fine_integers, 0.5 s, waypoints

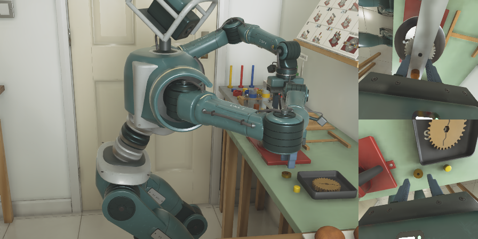R 376 -220 57, 0 1 -100, -4 -100 -1, 46. L 428 -34 149, 0 0 -100, 100 -3 0, 39. Base. Camera -144 -1285 579, 16 93 -33, 99 -17 1
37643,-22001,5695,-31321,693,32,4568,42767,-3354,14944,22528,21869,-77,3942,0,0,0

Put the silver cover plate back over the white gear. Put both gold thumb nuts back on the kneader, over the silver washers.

37659,-22009,5741,-31319,693,27,4568,42651,-3317,14872,22566,21850,-71,2953,-13,5,0
